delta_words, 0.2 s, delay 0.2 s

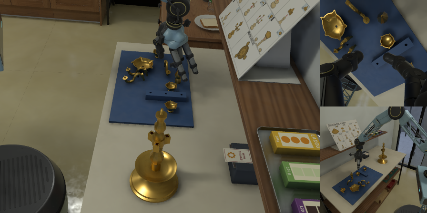R 88 736 1161, -4 98 22, 72 18 -67, 41, tips 0 -34 176, 30 124 157, 0 30 178, -30 122 159. Camera 906, 5 65 76, 100 -8 0

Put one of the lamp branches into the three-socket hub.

R right 8 down 36 away 101 tipaway 5 ccw 34 tipright 9 open 1t500500500i500500500m500500500r500503497
